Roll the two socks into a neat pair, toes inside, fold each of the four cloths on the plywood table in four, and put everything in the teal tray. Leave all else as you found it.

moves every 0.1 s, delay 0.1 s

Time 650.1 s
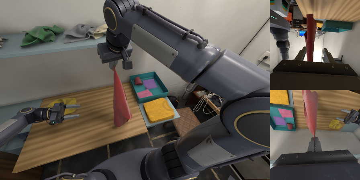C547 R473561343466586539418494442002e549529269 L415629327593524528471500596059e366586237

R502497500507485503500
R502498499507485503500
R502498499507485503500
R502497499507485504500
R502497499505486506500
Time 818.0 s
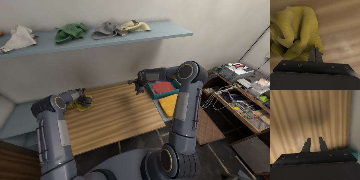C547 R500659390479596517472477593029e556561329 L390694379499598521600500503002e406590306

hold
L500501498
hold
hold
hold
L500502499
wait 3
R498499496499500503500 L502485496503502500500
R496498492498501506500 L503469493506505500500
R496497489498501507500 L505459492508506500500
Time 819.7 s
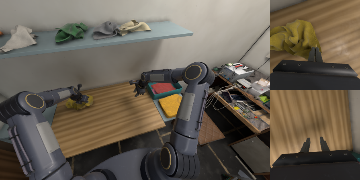C547 R498658384464592512478478595034e563562327 L393672374505594535599500487002e401570292

R493497484496501511500 L513465485508512497500
R492498484496501511503 L513464484508512497500
R492497483496501511500 L513464483508512498500
R492497483496501511500 L515464483508512498500
R492498483496501512500 L515464483507513496500
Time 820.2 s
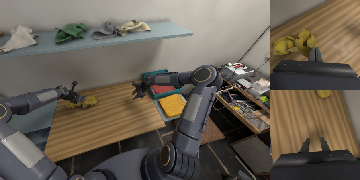C547 R493657375445583506484482597037e575566326 L401652366518586547593500464002e394557271

R492498483496501512504 L516463483506515495500
R492497482496501513500 L517461482506515495500
R491497481496501513500 L518461481506515495500
R492497481496501512500 L518462481506515495500
R491497481495501512504e523526499 L519461481507515495500
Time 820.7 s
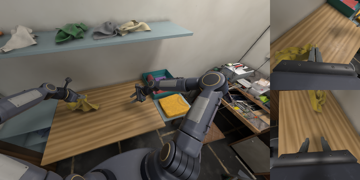C547 R489655366427569502490487599041e586574325 L409632357537578550581499441002e391552255

R492497483496501513500e523529499 L519461482506515495500
R492497483496501513500e521531499 L519460482506515495500
R493497484496501511500 L518461483505514494500
R493497485496501510500 L517461483504514494500
R493498486497501509500 L516461484503515495500
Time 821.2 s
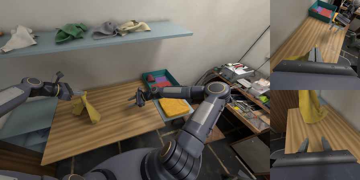C547 R485654358415553499494492600045e594586324 L418613349555570546564500423002e391549247

R494498487497501509504 L517461484502515495500
R494498487497501509500 L517460484502514494500
R494497487497501509505 L517459484503514494500
R495498487497501509500 L517459484503515494500
R496498489498501508500 L516463486503514495500
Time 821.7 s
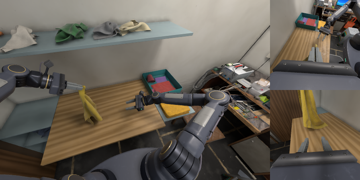C547 R481653351407537498497498600050e602602322 L428590340573561531540499408002e393547244

R497499493498500505500 L510476491502508497500
R499499497499500502500
L500499499500501499500
hold
L500500499
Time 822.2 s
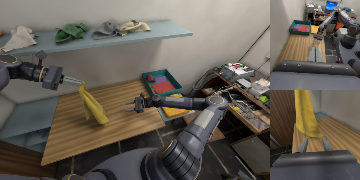C547 R480653349405531498498500600050e603607322 L431582337578557524530500405002e393547245

hold
hold
hold
hold
hold
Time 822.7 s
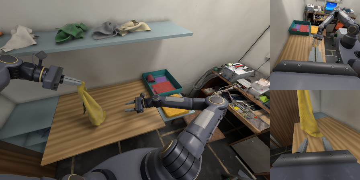C547 R480653349405531498498500600050e603606322 L431582337578557524530500404002e393547245

hold
hold
hold
hold
hold
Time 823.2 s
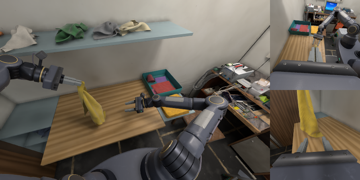C547 R480653349405531498498500600050e603606322 L431582337578557524530500405002e393547245

hold
hold
hold
hold
hold
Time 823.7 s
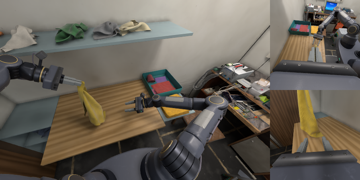C547 R480653349405531498498500600050e603606322 L431582337578557524530500405002e393547245

hold
hold
hold
hold
hold
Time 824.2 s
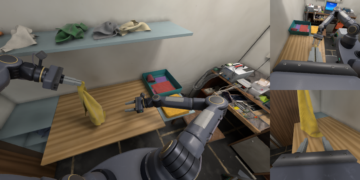C547 R480653349405531498498500600050e603606322 L431582337578557524530500405002e393547245

hold
hold
hold
hold
hold
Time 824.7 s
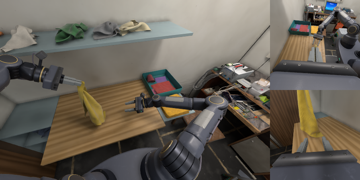C547 R480653349405531498498500600050e603606322 L431582337578557524530500405002e393547245

hold
hold
hold
hold
hold
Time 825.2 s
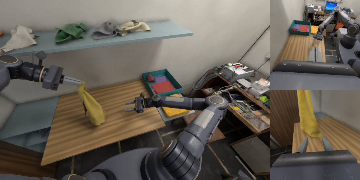C547 R480653349405531498498500600050e603606322 L431582337578557524530500405002e393547245

hold
hold
hold
hold
hold
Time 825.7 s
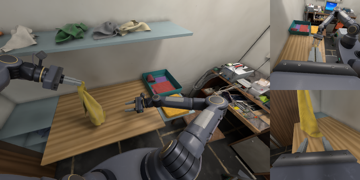C547 R480653349405531498498500600050e603606322 L431582337578557524530500405002e393547245

hold
hold
hold
hold
hold
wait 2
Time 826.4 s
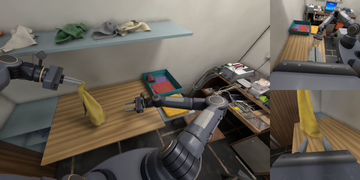C547 R480653349405531498498500600050e603606322 L431582337578557524530500405002e393547245

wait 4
R499495497500499501500 L501495501498494503500
R499491494 L502492504497487506500
R499490493500498501500 L503490504496485507500
R499490493 L503491504496485507500
R498491494500498501500 L502491505496485507500
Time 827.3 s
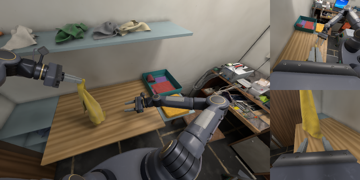C547 R479649347405530495495500600050e603605321 L432579340567565535548498412002e400542241

R498491494501498501500 L502492505496485507500
R498491494500498501500 L502492504496485507500
R498491493500498501500 L502493504496485507500
R497492493500498501500 L502494503496485507500
R497493493500498501500 L502495504495485507500
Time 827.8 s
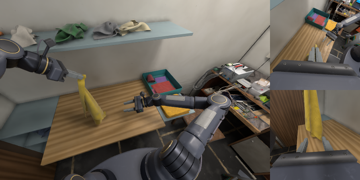C547 R479645344404528492492500600050e603603321 L433576343549575545568499427002e406538238

R497493493500498501500 L501495504495486505500
R497493493500498501500 L502495504495486503500
R497494493 L502495503494486503500
R497494493500499501500 L502495503494486503500
R496494493500498501500 L502496503494487503500
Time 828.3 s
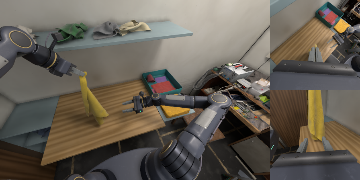C547 R477642341404527489489500599050e603602321 L434573345530583547585499447002e408537240

R496494493500498501500 L502496502494487502500
R496494493 L501496502494487502500
R496494492500499501500 L501496502495486503500
R495495492500498501500 L502497503495486503500
R495496493500498501500 L502498502494487503500
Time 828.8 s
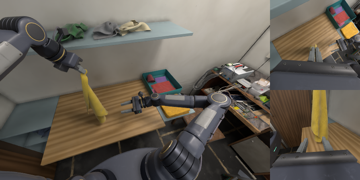C547 R475639338404525487486500599050e602601322 L435572347515589543595499470002e409538246

R495496493500498501500 L502498502494487502500
R495496492 L501498502495488502500
R496497494 L501498501497492502500
hold
R500499499
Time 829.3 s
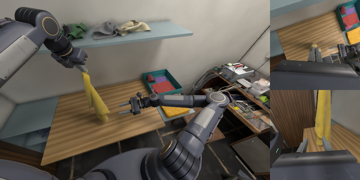C547 R473638335404524485484500599050e601601323 L436571349504593538599501489002e411538254

L499500498
hold
hold
hold
hold
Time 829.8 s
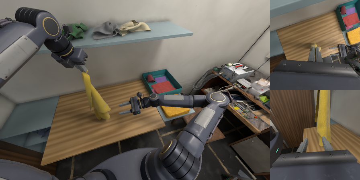C547 R473638335404524485484500599050e601601323 L436571349504593538599500489002e411538254

hold
hold
hold
hold
hold
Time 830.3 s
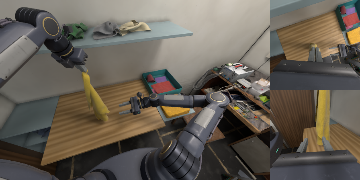C547 R473638335404524485484500599050e601601323 L436571349504593538599500489002e411538254

hold
hold
hold
hold
hold
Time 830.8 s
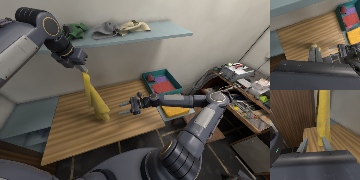C547 R473638335404524485484500599050e601601323 L436571349504593538599500489002e411538254

hold
hold
hold
hold
hold
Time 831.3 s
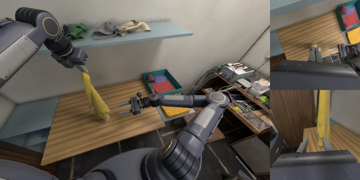C547 R473638335404524485484500599050e601601323 L436571349504593538599500489002e411538254

hold
hold
hold
hold
hold
hold
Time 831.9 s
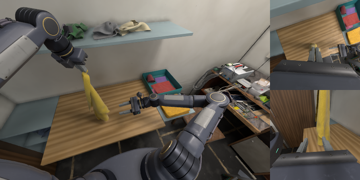C547 R473638335404524485484500599050e601601323 L436571349504593538599500489002e411538254

hold
hold
hold
hold
hold
hold
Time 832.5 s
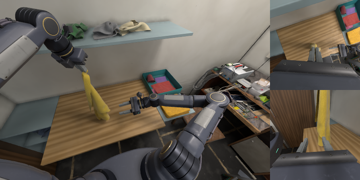C547 R473638335404524485484500599050e601601323 L436571349504593538599500489002e411538254

hold
hold
hold
hold
hold
R498499498500501500496
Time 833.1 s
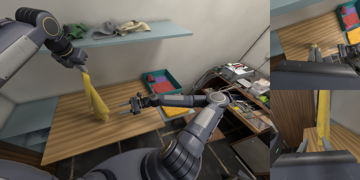C547 R473638335404524485484500599050e601601323 L436571349504593538599500489002e411538254

R490496491500507500500
R482492484500513501491
R477491481500517501500
R476492482500518501495
R475493484501517501500e472510526
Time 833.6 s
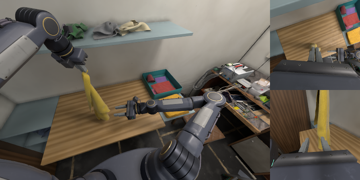C547 R465635329403523503503500600036e599603325 L436571349504593538599500489002e411538254

R474493487501517501500e459512532
R472493490500517501500
R470495491500517500495
R469496492501517500500
R468496492501517501497
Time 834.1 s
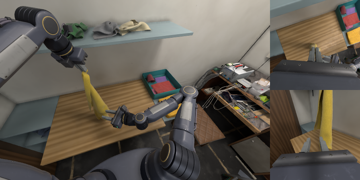C547 R450632323408522532533500595031e575609342 L436571349504593538599500489002e412538254

R470496493500517501500
R473497495500516501500
R477500500501512500500
R480502505501508500500
R482504513500505500500
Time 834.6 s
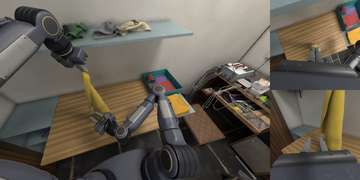C547 R436631321419521554555500583028e535614349 L436571349504593538599500489002e412538254

R484505517500504500497
R490503512500503500497
R498501504
R501500500500500500497
R501499499500500500497
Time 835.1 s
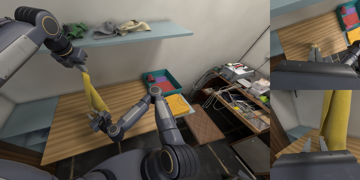C547 R430633326422521559560500580026e529616348 L436571349504593538599500489002e412538254

R501499499
hold
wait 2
R499501504500500500497
R497502510
R496502511
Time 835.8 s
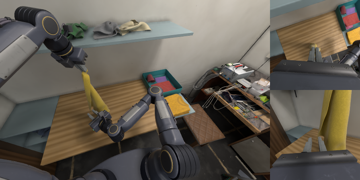C547 R430633327422521558560500580022e531616348 L436571349504593538599500489002e412538254

R496502509
R495502507
R494501506
R493501504
R493500502
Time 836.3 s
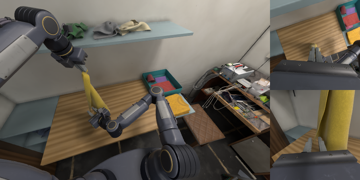C547 R426635332422521559560500580022e531616348 L436571349504593538599500489002e412538254

hold
R499499499
hold
hold
R500500499500500500478
hold
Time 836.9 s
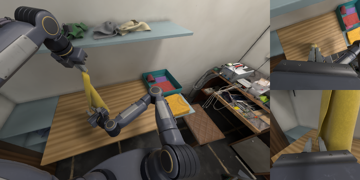C547 R425635333422521559560500580022e530616348 L436571349504593538599500489002e412538254

R501499499
hold
hold
hold
hold
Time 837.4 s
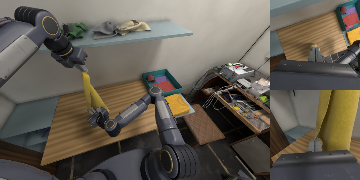C547 R425635333422522558560500580002e530616348 L436571349504593538599500489002e412538254

hold
hold
hold
hold
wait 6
R512498491499495498500 L499499496501504499500
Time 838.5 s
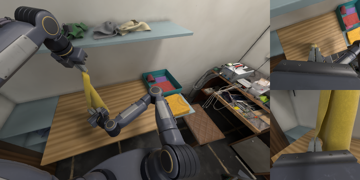C547 R425635333422521558560500580002e530616348 L436571349504593538599500489002e412538254

R523497484498489496500 L496500493502508499500
R530496482497487495500 L495499491503510499500
R529496485497487494500 L495499492503509500500
R527496491497487494500 L495500493503509499500
R526496496497487494500 L494501492503510499500
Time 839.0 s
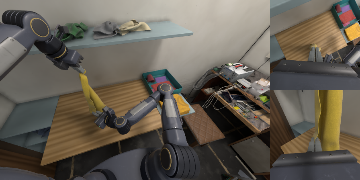C547 R435634327415529544546499589002e546610349 L434571346510591540597500476002e410537249

R526495501497488493500 L494501492503510499500
R527494504497489490500 L494500492503511499500
R527493507498489489500 L493500492503512498500
R525493508498489490500 L493501492503512498500
R522493507498491491500 L494501493503510499500
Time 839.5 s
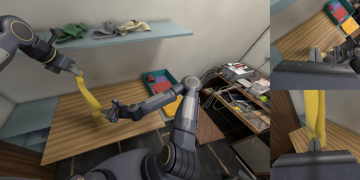C547 R449631328413544524526498597002e572586338 L430571342520588542591499458002e410537241

R519493507498492492500 L494501494503509499500
R516494505498492493500 L495501494502508499500
R513494505498493494500e466433448 L495501495502507499500
R512490506499494495500e466450454 L496500495502506499500
R513490506499494495500e474468464 L496500495502507499500
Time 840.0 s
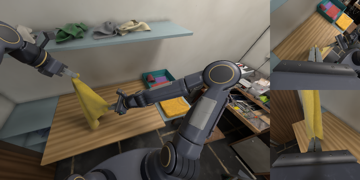C547 R459628332418557509510499599002e565545308 L427573340530586542582500443002e410537238

R516490506499494493500 L496500494502508499500
R518489508499493489500 L496500493502510498500
R520485510500493487500 L495501492502511498500
R521482510501493486500 L494501492502511498500
R520478511501493486500 L495501492502512498500
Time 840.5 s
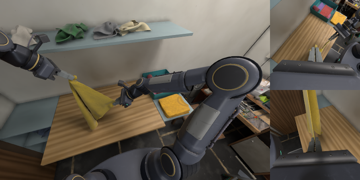C547 R467622337427568500499499600002e560537296 L425573337538583540572500431002e409537237

R518475510501493487500 L495501492501512498500
R516473510500493487500 L495502492501512498500
R514471509500493487500 L495501492502512497500
R511470508501494486500 L496501492502511498500e490505503
R509466507503494485500 L496501492501511498500
